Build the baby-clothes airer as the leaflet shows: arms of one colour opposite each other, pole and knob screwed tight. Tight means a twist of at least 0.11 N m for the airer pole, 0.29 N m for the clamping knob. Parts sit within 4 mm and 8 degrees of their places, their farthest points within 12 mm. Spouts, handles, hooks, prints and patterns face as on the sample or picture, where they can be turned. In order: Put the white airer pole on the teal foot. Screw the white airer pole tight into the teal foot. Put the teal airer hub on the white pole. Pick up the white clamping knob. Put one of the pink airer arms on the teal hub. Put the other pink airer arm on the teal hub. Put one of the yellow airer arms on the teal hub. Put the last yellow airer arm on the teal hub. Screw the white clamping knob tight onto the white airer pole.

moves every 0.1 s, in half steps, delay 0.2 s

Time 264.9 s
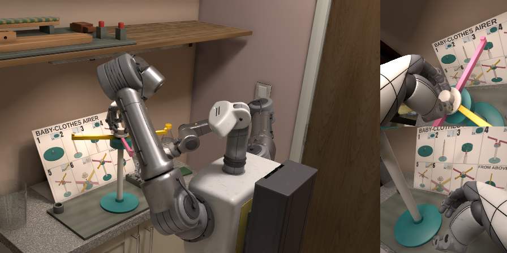C521 R470707634466575443414500551046t514520634i526581635m507582635r489544571e587643675 L448650617499600501597501476018t516467633i526433635m506433635r489455563e457578526

L498518496499554498500t505459480r500499498
L498516496499556498500t505459480r500499499
L499516498499556498500t505459480
L500516500499550498500t505459480
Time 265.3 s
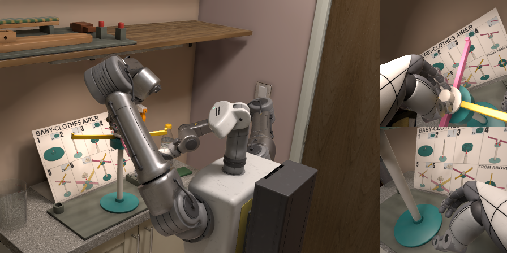C521 R470707634466575443414500551046t514520634i526581635m507582635r489544571e587643675 L448651617499600500586501449017t516467633i526432635m505434634r489454561e451579521

L503514501499540498500t505459480
L504514500499528498500t505459480
L505514502499516498500t505459480
Lt505459480
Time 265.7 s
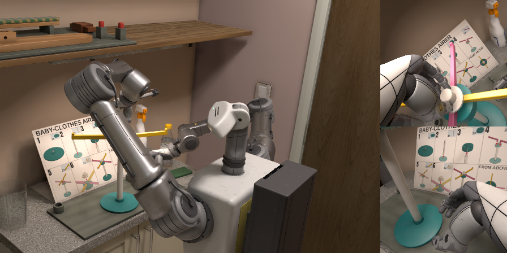C521 R470707634466575443414500551046t514520634i526581635m507582635r489544571e587643675 L447651617499600501566501425016t516467634i526431635m506437633r489454560e442583514

Lt505459480
Lt505459480
Lt505459480
Lt505459480
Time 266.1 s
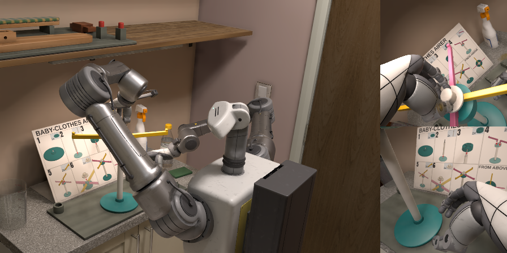C521 R470707634466575443414500551046t514520634i526581635m507582635r489544571e587643675 L447651617499600501561501421016t516467634i526431635m506438633r489454560e440585513

R500500500 Lt505459480
Lt505459480
Lt505459480
Lt505459480
Lt505459480
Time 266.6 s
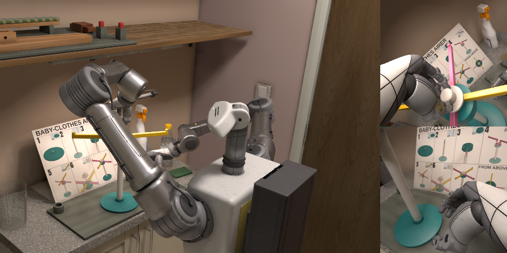C521 R470707634466575443414500551046t514520634i526581635m507582635r489544571e587643675 L447651617499600501561501421016t516467634i526431635m506438633r489454560e440585513

Lt505459480
Lt505459480
Lt505459480
Lt505459480
Lt505459480
Lt505459480
Lt505459480
Lt505459480
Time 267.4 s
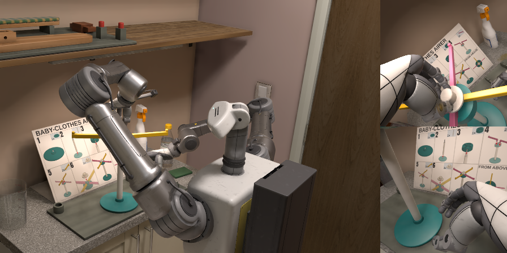C521 R470707634466575443414500551046t514520634i526581635m507582635r489544571e587643675 L447651617499600501561502421016t516467634i526431635m506438633r489454560e440585513

Lt505459480
Lt505459480
L506514499497506499500t505459480
L506514499497510499500t505459480
L506514499497516499500t505459480
L505514497497522499500t505459480
L505514497497524499500t505459480e476522496
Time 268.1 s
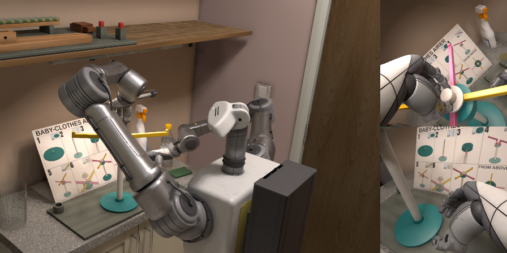C521 R470707634466575443414500551046t514520634i526581635m507582635r489544571e587643675 L447651617499600501559501419016t516467634i526431635m506438633r489454560e439585513

L504514500499526498500t505460480e476522496
R502498499 L506514499497522499500t505460480e478522500
L506514499497518499500t505460480e479522502
L506514499497512499500t505460481
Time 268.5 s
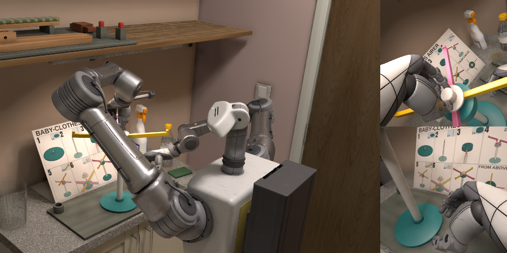C521 R470707634466575443414500551046t514520634i526581635m507582635r489544571e587643675 L447651617499600501545502411014t516466633i526430635m506440632r489454560e435589510

Lt505460481
Lt505460481
Lt505460481
Lt505461481
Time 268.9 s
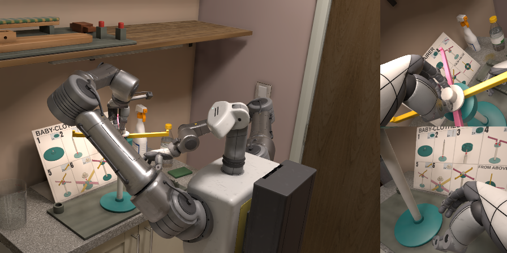C521 R470707634466575443414500551046t514520634i526581635m507582635r489544571e587643675 L447651617499600501540502408014t516465633i526430635m506440632r489454560e433590510

Lt505461481
Lt505461481
Lt505461481
Lt505461481
Lt505461481
Lt505461481
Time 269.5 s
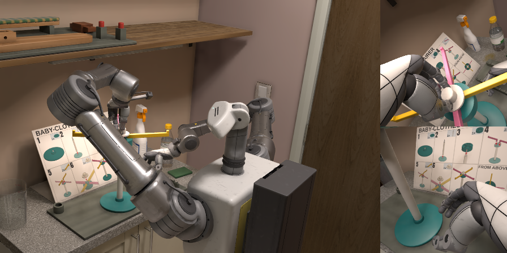C521 R470707634466575443414500551046t514520634i526581635m507582635r489544571e587643675 L447651617499600501540502408014t516465633i526430636m506440632r489454560e433590510

Lt505461481
Lt505461481
Lt505461481
Lt505461481
Lt503473489i498517495m500508496
L506510499497500499500t501493498i499504499m500502499
L506506499497498499500t500501500i500499500m500499500
L506502499497496499500
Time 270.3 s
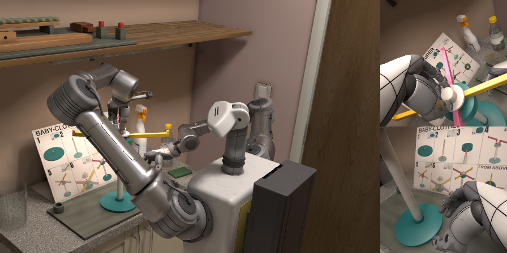C521 R470707634466575443414500551046t514520634i526581635m507582635r489544571e587643675 L447651617499600501540502408014t516465633i526430636m506440632r489454560e433590510

L506498499i500499500m500499500
L506494499498496501500t500500499m500499500
L504494500500494500500t500503500i500497500m500496500
L504494500500490500500t499508500i500493499m501488501r500502504
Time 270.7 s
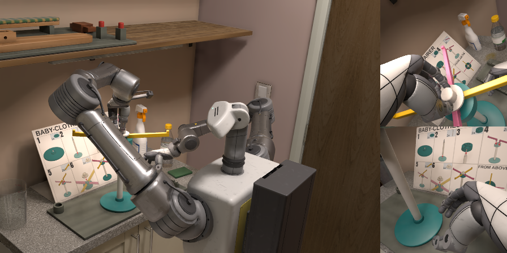C521 R470707635466575443414500551046t514520634i526581635m507582635r489544571e587643675 L447651618500600500542500409018t516468633i526427636m506439632r489454560e434589511

L504498498500482500500t498510501i500492500m501483502r500501506
L503498496500472500500i500496500m502484502r500501507
L500498496501466502500t499503501i500500501m501493502r500501506
L500500496501464502500t500499500i500502500m500500501r500501505
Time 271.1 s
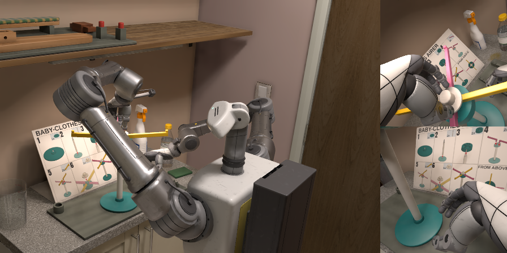C521 R470707635466575443414500551046t514520634i526581635m507582635r489544571e587643675 L448650618500600500551500414037t514476634i526420635m506424634r489455564e436588512

L501500497500468500500m500503500r500501504
L501500497500482500500e521488516
Lm500501500
hold
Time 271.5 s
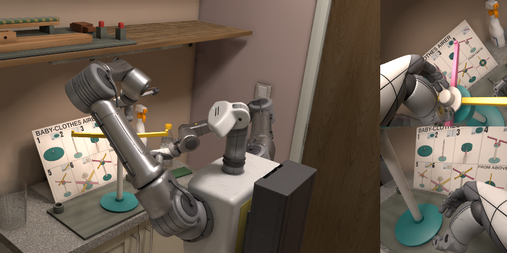C521 R470707635466575443414500551046t514520634i526581635m507582635r489544571e587643675 L448650618500600500570500428039t514477634i526422636m507421635r489456571e443583515

L500498496
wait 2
R500498496
hold
R499498494
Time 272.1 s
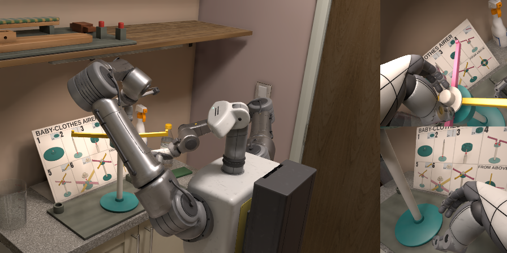C521 R470707635466575443414500551046t514520634i526581635m507582635r489544571e587643675 L448650618500600500570500429038t514476634i526422635m507422635r489456571e444582516

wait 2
L501498497i500501500m500501500
L500498500t500497500i500505500m500504500
Lt501496500m500505500
Li500505500m500505500
